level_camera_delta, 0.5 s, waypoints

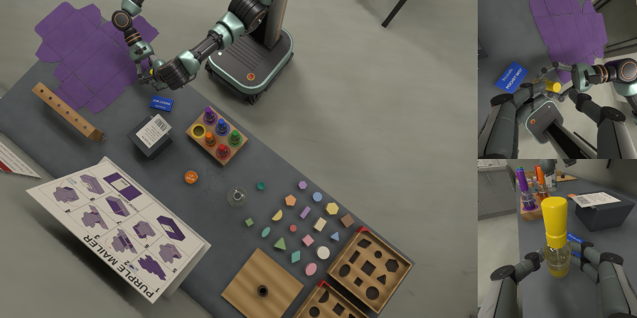R -311 1237 524, 46 46 -76, -85 -1 -52, 30, tips 0 -24 145, 12 23 146, -12 24 146. L -293 1119 499, -46 80 38, -24 -53 82, 34, tips 0 26 145, 12 -25 146, -12 -26 147. Base. Camera 1303, 0 99 17, 100 0 0

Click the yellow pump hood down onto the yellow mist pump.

R500499500500500500485t500530486i500478492m500475491 L501522508528452480499t500500500i500499500m500500500 B500500500
